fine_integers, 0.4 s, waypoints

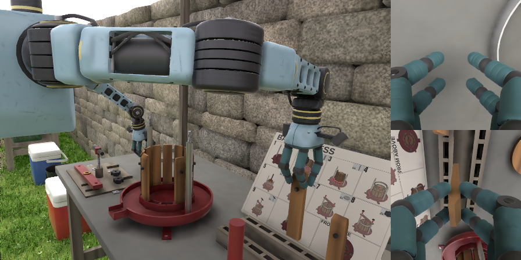R 531 -392 239, 0 -1 -100, -100 -5 0, 8, tips 19 -13 130, 19 11 131, -19 12 131, -19 -12 131. L 553 471 64, 25 7 -97, 93 25 26, 26, tips 19 21 131, 19 -21 131, -19 -21 131, -19 21 131. Base. Camera -33 -768 493, 56 80 -22, 82 -57 3
53130,-39151,23902,22793,-21585,107,788,1867,-1292,13044,1857,1116,13072,-1857,1207,13055,-1857,-1196,13086,55266,47094,6431,18079,23563,3103,2568,1857,2086,13082,1857,-2102,13128,-1857,-2102,13128,-1857,2111,13125,0,0,0

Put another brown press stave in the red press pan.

42749,-25600,26522,24571,-19485,-203,0,1866,-1068,12906,1857,726,12913,-1857,721,12846,-1857,-669,12871,55266,47106,6422,18078,23563,3103,2576,1857,2020,13050,1857,-2107,13158,-1857,-2107,13158,-1857,2116,13154,1,4,-1
